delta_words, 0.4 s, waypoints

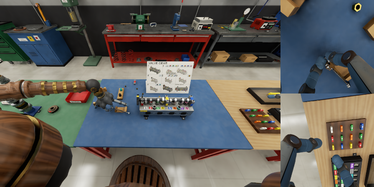R 863 445 241, 0 100 0, 79 0 61, 39, tips 0 -29 179, 145 0 158, 0 29 178, -140 0 163. L -244 670 440, 15 98 10, 2 -10 99, 1, tips 0 8 179, 140 0 163, 4 -12 180, -146 0 157. Base. Head 10 48. Camera 703, 0 75 66, 100 0 0

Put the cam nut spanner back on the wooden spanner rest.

R right 0 tipaway 0 close 1t500500500i500500500m500500500r494500494 L down 3 near 1 close 1t500494497i500500500m497511494r500500500 B500500500
